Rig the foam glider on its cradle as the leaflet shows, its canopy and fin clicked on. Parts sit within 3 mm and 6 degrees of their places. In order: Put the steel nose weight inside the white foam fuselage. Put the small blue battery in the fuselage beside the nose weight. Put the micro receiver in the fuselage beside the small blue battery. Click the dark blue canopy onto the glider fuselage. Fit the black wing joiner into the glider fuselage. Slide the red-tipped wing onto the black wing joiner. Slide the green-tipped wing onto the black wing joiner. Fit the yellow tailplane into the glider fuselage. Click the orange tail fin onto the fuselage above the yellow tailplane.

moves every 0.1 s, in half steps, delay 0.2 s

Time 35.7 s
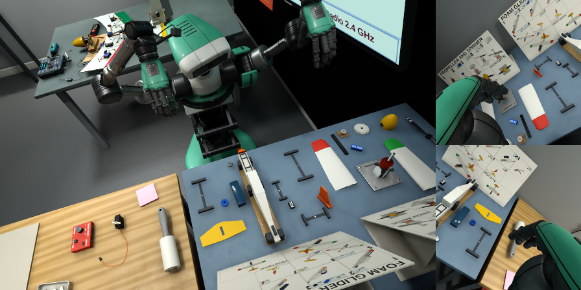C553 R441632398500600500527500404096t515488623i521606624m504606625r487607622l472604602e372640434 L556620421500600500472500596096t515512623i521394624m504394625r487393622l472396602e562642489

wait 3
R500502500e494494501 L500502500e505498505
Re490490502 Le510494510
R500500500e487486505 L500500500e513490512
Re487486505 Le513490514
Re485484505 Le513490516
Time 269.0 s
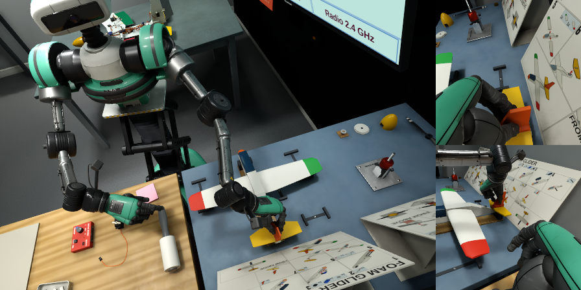C553 R422677329544584533582477448040t515510624i515584625m506544574r490541565l479539559e329662386 L518692310513592464411494455000t515462624i525449625m507445624r490457556l478458551e477649400

L502484500t502483494i496508497m499507497
Lt503484495i498508497m499507497
Lt503485495m499506497
Lt503486495i498507497
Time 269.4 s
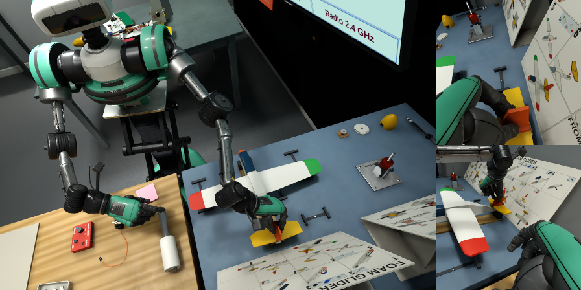C553 R422677328544584533582477448040t515510624i515584625m506544574r490541565l479539559e329662386 L518690309512593465411494455000t514462624i524449626m506445625r490457556l478458551e477648399

hold
Lm500506497
L498502500t502487495
L498506500i499506498
L498510500
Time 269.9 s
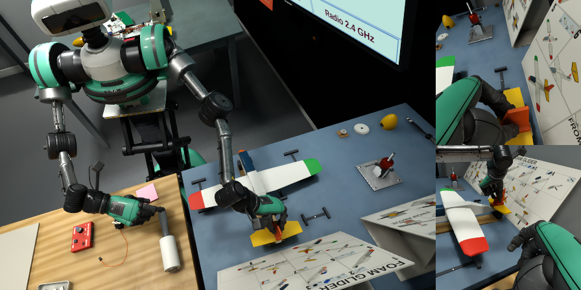C553 R422677328544584533582477448040t515510624i515584625m506544574r490541565l479539559e329662386 L518690309512593465411494455000t514462624i524449626m506445625r490457556l478458551e477648400

L500510500t502487496
L500506500
hold
hold
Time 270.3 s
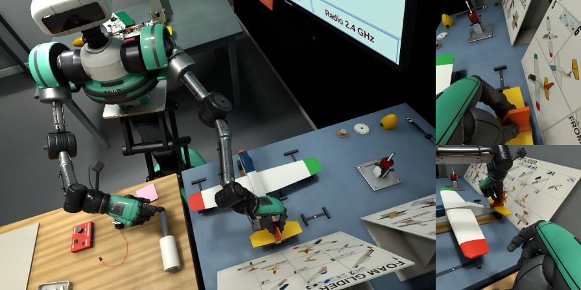C553 R422677328544584533582477448040t515510624i515584625m506544574r490541565l479539559e329662386 L518692309512593465411494455001t514463624i524449626m507445625r490457556l478458551e476649399

Lt502490497i498504498m499504498
Lt501497499i499501499m500501499
Lt500501500i500499500m500499500
Lt500501500m500499500
Lt500502500i500498500m500498500
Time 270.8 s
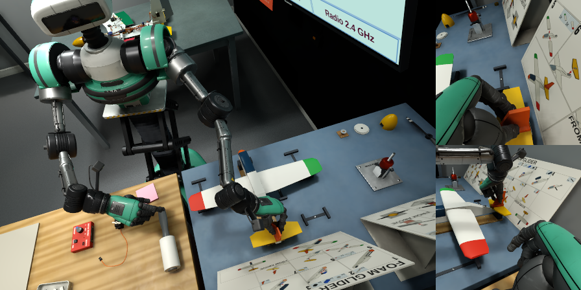C553 R422677328544584533582477448040t515510624i515584625m506544574r490541565l479539559e329662386 L518692309512593465411494455002t515463625i524448625m506444625r490457556l478458551e476649399

Lt500502500i500497500m500498500
Lt500505500i500493500m500494500r500501501l500501501
Lt500510500i500486500m500489500r500500503l500500503
Lt501512500i500484500m500487501r500501504l500501504
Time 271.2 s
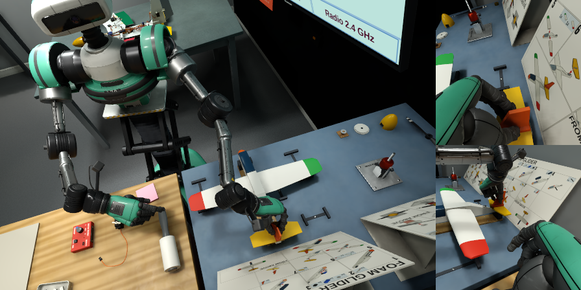C553 R422677328544584533582477448040t515510624i515584625m506544574r490541565l479539559e329662386 L518692309512593465411494455009t514467625i524444626m506441625r490457556l478458551e476649399

Lt501508500m500491501r500501503l501502506
Lm500496500r500503504
Lr500502504l501500502
Lr500502503l500500502
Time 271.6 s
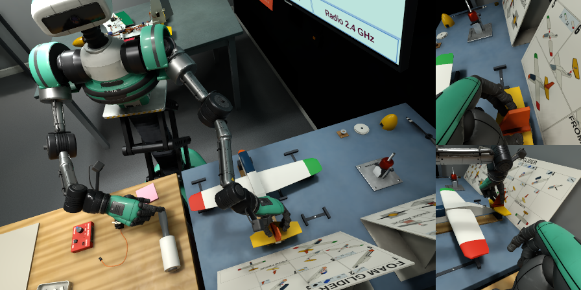C553 R422677328544584533582477448040t515510624i515584625m506544574r490541565l479539559e329662386 L518692309512593465411494455033t515477625i524429626m507429626r490459561l478460557e476649399

Lr500500502
Lr500500502
Ll501501501
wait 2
L500498502
L500484502e509490502
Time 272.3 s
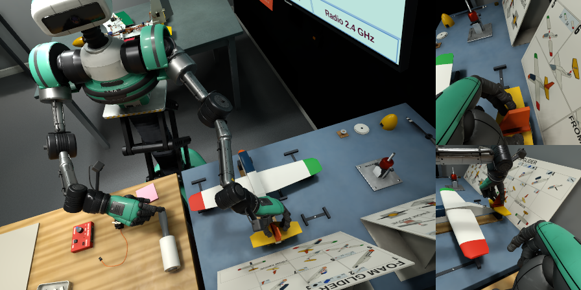C553 R422677328544584533582477448040t515510624i515584625m506544574r490541565l479539559e329662386 L518692309512593465411494455034t515478625i524428626m507429625r490460566l479461560e476649399

L500466502
L500440500
L496424503
L490418512
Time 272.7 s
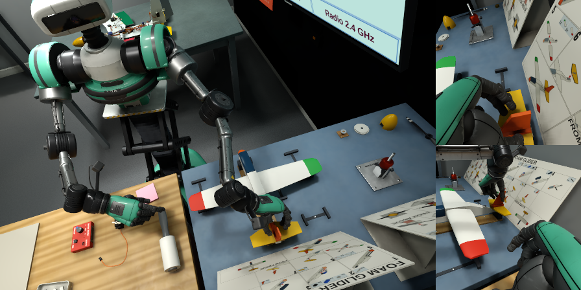C553 R422677328544584533582477448040t515510624i515584625m506544574r490541565l479539559e329662386 L518686310512593465411494455034t515478625i524428626m507429625r490460566l479461560e478646400

L482424524
L481442528
L482458524
L489478515
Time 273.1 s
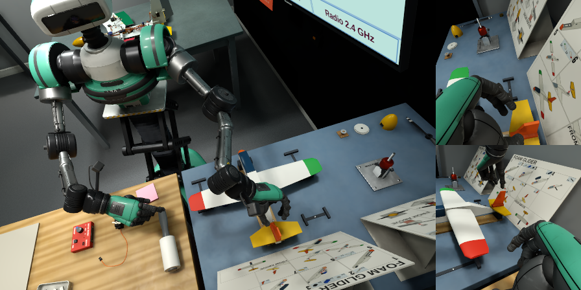C553 R422677328544584533582477448040t515510624i515584625m506544574r490541565l479539559e329662386 L515671313512593464411494455034t515478625i524428626m507429625r490460566l479461560e482644402

L495492505
hold
hold
hold
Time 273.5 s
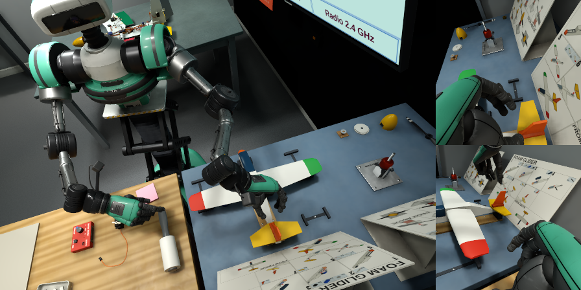C553 R422677328544584533582477448040t515510624i515584625m506544574r490541565l479539559e329662386 L514668315512593465411494455034t515478625i524428626m507429625r490460566l479461560e483644403

L508516490t500496500i499504500m500503500
L516538478t500495500i499505500m500505500
L521562471t500498500i500501500m499500500
L517576474t501486496i499507498m500506498r500499499l500499499
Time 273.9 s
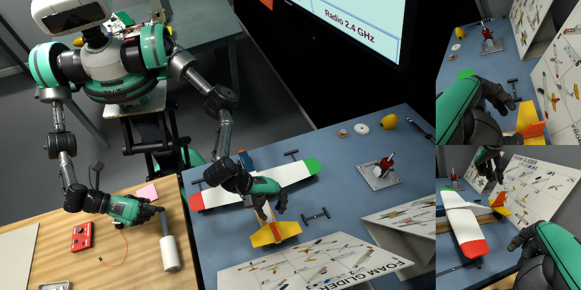C553 R422677328544584533582477448040t515510624i515584625m506544574r490541565l479539559e329662386 L516672313512593465411494455028t515475625i523432626m506431625r490460566l479461560e481644402

L511576483500500500500t500499500i500502500m500502500r500499500
L505566495i500501500r500500501
L500546500l500500501
L500530502
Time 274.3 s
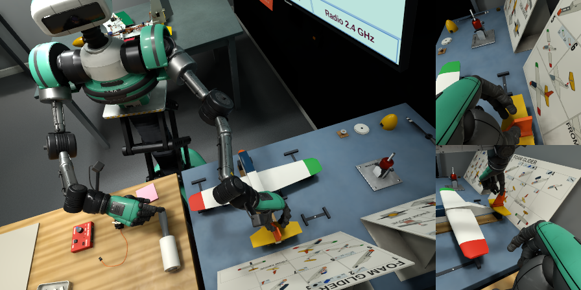C553 R422678328544584533582478448040t515510624i515584625m506544574r490541565l479539559e329662386 L518686309512593465411494455021t515470624i523435625m506434625r490460566l479460559e477647399

L500514500
hold
hold
hold
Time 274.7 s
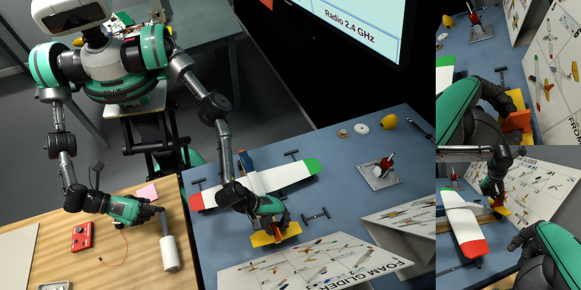C553 R422677328544584533582477448040t515510624i515584625m506544574r490541565l479539559e329662386 L518690309512593465411494455024t515473625i523434625m506434625r490460566l479461560e476648399

hold
Lt500495500i500502500m500502500
Lt500493500i500504500m500505500
Li500504500
Lt500494499i500504500m500505500
Lt500495500i500504500m500505500
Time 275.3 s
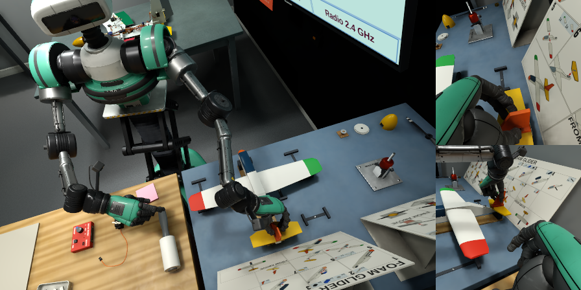C553 R422677328544584533582477448040t515510624i515584625m506544574r490541565l479539559e329662386 L518690309512593465411494455014t515467625i523437625m506438625r490460566l479461560e476648399

Lt500495500i500505500m500505500
Lt500501500i500505500m500505500
Li500505500m500505500
Li500505500m500500499
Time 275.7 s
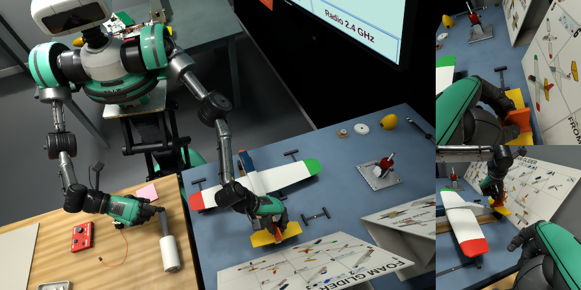C553 R422677328544584533582477448040t515510624i515584625m506544574r490541565l479539559e329662386 L518690309512593465411494455006t515464625i523443625m506443626r490460566l479461560e476648399

Li500505500m500499500
Lt500495499i500501499m500502499r500500499l500500499
Lt500492498i499501499m500505499r500500497l500500498
Ll501500497
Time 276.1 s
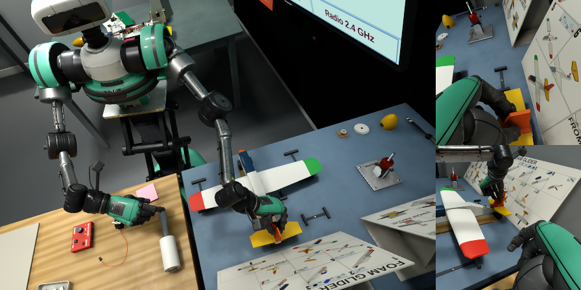C553 R422677328544584533582477448040t515510624i515584625m506544574r490541565l479539559e329662386 L518690309512593465411494455004t515465625i524448625m506444625r490460566l479461560e476648399

Lr500500497
Lr500500497l500500498
Ll500500498
Lr500499498l500500498
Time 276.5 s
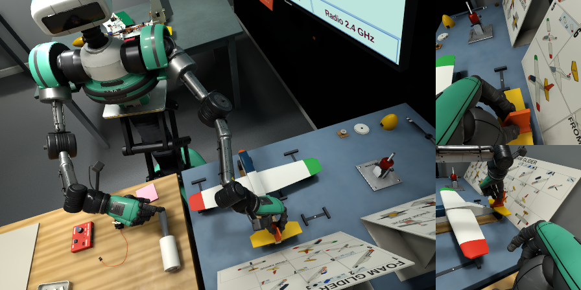C553 R422677328544584533582477448040t515510624i515584625m506544574r490541565l479539559e329662386 L518690309512593465411494455002t515464624i523447625m507445626r491460562l479460557e476648399

hold
Lr499499498l500499498
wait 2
L498500502e509496504
L499500504e509498506
L499498506
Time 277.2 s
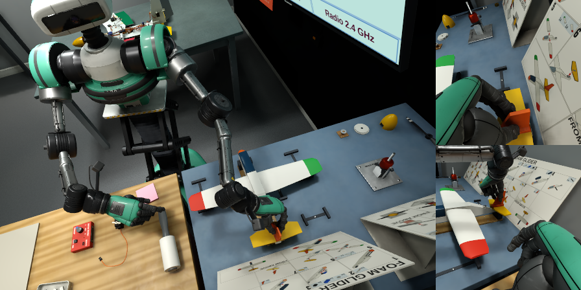C553 R422677328544584533582477448040t515510624i515584625m506544574r490541565l479539559e329662386 L518690309512593465411494455002t515463624i523447625m507445626r490459559l478459554e477648399

L498498509
hold
hold
hold
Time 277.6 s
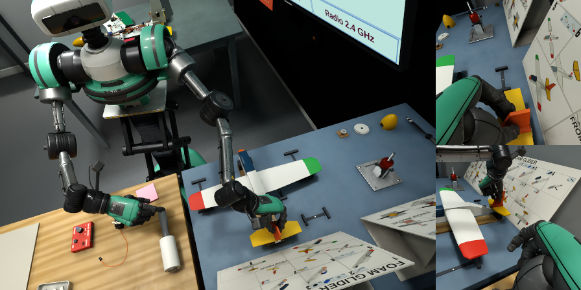C553 R422677328544584533582477448040t515510624i515584625m506544574r490541565l479539559e329662386 L518690311512593465411494455002t515463624i523447625m507445626r490459559l478459554e478648401

Lt501496499r500499500
Lt500499500m500501500
Lt500501500i500499500m500499500r500501500
Lt500501500i500498500r500501500
Lt500502500i500497500m500498500
L500500500t500502500i500497500m500497500
Lt500505500i500493501m500493500r500500501l500500501
Lt500510500i500488501m500489500r500500502l500500502
